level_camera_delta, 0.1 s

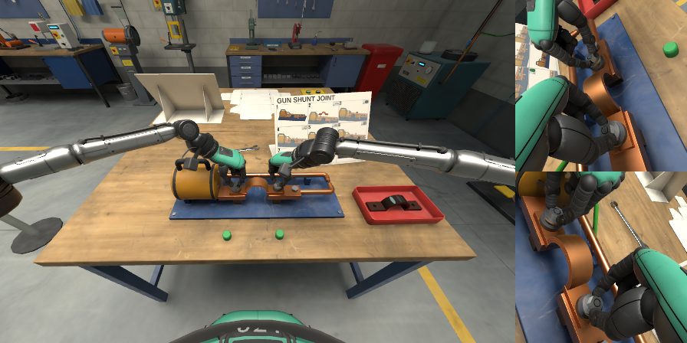R 68 420 376, 0 100 -1, -64 1 77, 4, tips 12 33 124, 18 60 126, 7 44 65, -10 40 58, -21 40 53. L -74 420 374, 0 100 0, -99 0 -15, 3, tips 17 -35 124, 15 -62 126, 7 -44 64, -10 -41 57, -22 -41 52. Base. Head 0 42. Camera 521, 0 70 71, 100 0 0

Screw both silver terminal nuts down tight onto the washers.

R501501500501531500496t507516495i500482493m500501498r500501499l500501499 L500500500499531499497t498485494i503518494m500499498r500499499l500499499 B500500500
